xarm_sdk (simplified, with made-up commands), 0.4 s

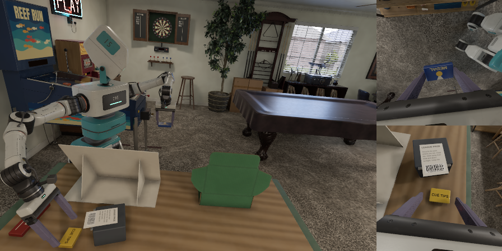R 503 -642 875, 42 20 -88, 43 -90 -1, 105. L 408 188 996, -14 24 -96, -87 -49 0, 89. Base. Camera 1097 -969 1548, -37 85 -38, 90 43 9
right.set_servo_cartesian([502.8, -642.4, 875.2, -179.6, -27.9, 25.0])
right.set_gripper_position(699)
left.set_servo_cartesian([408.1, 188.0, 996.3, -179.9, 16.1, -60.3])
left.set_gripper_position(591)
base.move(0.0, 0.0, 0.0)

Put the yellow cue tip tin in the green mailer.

right.set_servo_cartesian([513.1, -640.7, 848.9, -180.1, -28.0, 25.0])
left.set_servo_cartesian([407.8, 188.0, 996.7, -179.9, 16.1, -60.3])
left.set_gripper_position(526)
